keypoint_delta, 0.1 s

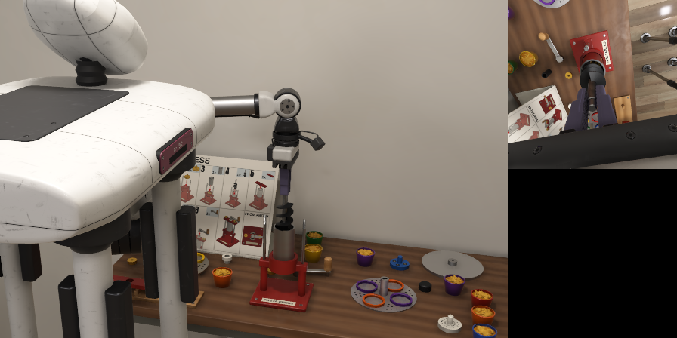R 86 565 1471, 1 100 0, -24 0 -97, 13. Base. Camera 874, 0 33 94, 100 -1 0

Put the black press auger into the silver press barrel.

R500518500497499487503499512 B500500500
